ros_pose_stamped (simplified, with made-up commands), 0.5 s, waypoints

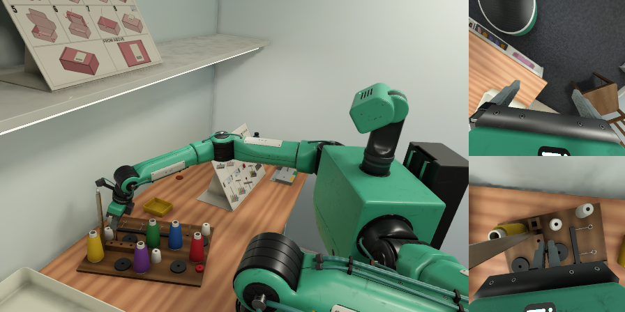R 821 -227 97, 27 -5 -96, -17 -99 1, 7. L 433 489 385, 0 0 -100, 0 100 0, 110. Base. Camera 516 779 881, -9 -90 -43, -99 6 8
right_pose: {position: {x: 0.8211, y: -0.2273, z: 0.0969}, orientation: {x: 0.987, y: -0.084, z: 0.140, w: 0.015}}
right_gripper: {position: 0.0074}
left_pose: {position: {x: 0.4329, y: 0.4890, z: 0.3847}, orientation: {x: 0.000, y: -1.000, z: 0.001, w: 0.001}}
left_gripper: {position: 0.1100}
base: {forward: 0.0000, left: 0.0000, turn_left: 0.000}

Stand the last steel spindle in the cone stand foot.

right_pose: {position: {x: 0.8210, y: -0.2271, z: 0.1148}, orientation: {x: 0.986, y: -0.084, z: 0.140, w: 0.015}}
right_gripper: {position: 0.0000}
left_pose: {position: {x: 0.4330, y: 0.4889, z: 0.3847}, orientation: {x: 0.000, y: -1.000, z: 0.000, w: 0.001}}
base: {forward: 0.0000, left: -0.0001, turn_left: 0.000}
